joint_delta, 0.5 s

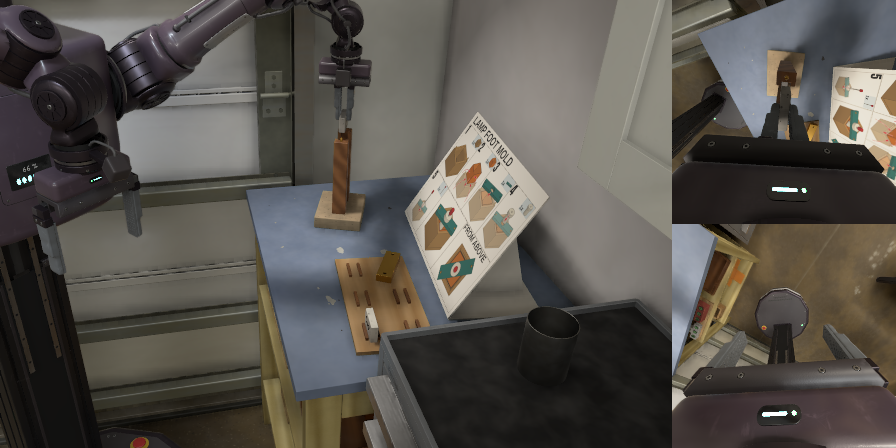R joints 156 22 -117 132 -48 45 -157, 304 -45 306, 0 0 -100, 0 -100 0, 110. L joints 132 27 87 92 70 36 -97, 199 666 264, 0 0 -100, 87 49 0, 13. Torso joints 771. Base. Camera 989 -444 774, -51 70 -51, 80 60 3

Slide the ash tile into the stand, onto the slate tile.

R500500500500500500500500 L468516530507480465489487 B500500500
